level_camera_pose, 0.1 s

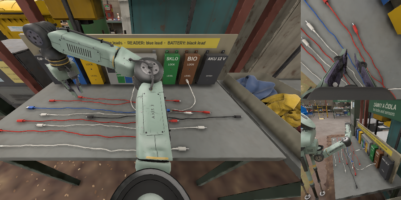R -372 305 406, -10 99 7, 59 0 81, 21. Base. Head 0 42. Camera 407, 0 67 74, 100 0 0
R407576351490599507559500581021 B500500500 E500500

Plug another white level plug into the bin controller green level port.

R395577347490599505546500589021
